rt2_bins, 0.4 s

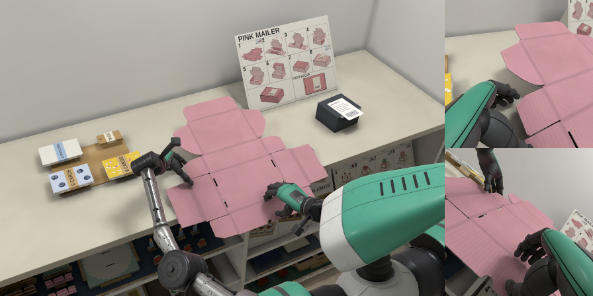R 561 -26 798, 49 15 -86, 82 24 51, 40, tips 15 20 124, 21 74 125, 4 74 125, -12 75 122, -27 77 109. L 765 184 843, -16 -61 -78, -99 13 10, 88, tips 15 4 125, 21 -98 126, 4 -99 125, -12 -99 122, -28 -98 106. Base. Camera -242 546 1890, 67 -33 -66, -42 -91 2

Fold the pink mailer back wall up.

0 128 128 130 127 132 128 145 128 127 129 128 128 128 128 128 128 128 128 128 128 128 128 121 101 129 119 140 115 22 128 128 128 128 128 128 128 128 128 128 128 128 128 128 128 128 128 128
